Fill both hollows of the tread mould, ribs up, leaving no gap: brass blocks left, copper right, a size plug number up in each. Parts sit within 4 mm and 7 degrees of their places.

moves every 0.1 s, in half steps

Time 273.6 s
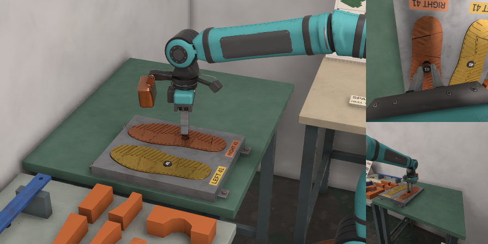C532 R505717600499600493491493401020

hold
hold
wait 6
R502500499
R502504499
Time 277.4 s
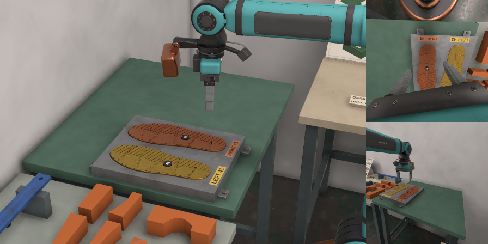C532 R522690595500600500491500400080

hold
hold
hold
hold
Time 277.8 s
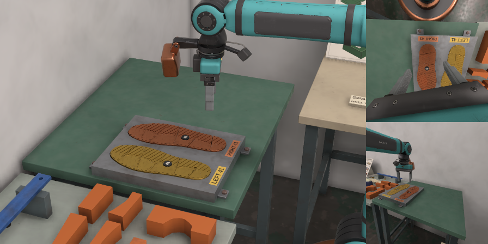C532 R522690595500600500491500400080

hold
hold
hold
hold
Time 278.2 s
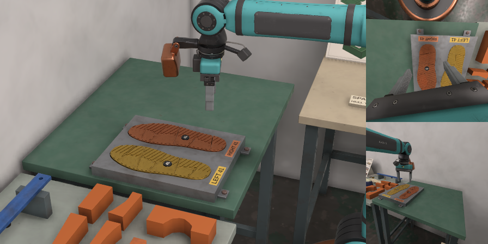C532 R522690594500600500491500400080

done
